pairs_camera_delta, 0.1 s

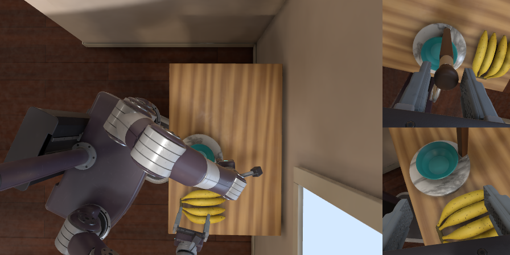R 10 323 1142, 18 -67 72, 97 25 -1, 94. L 109 146 1030, 2 -1 100, 5 100 1, 40. Base. Camera 2172, -3 1 -100

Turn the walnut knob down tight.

R: position x=+0 y=+0 z=+0 rotation rx=-0.1 ry=+0.0 rz=+0.0 | L: position x=+0 y=+0 z=+0 rotation rx=-0.2 ry=+0.6 rz=-26.0 | base forward=+0 left=+0 turn_left=+0.0
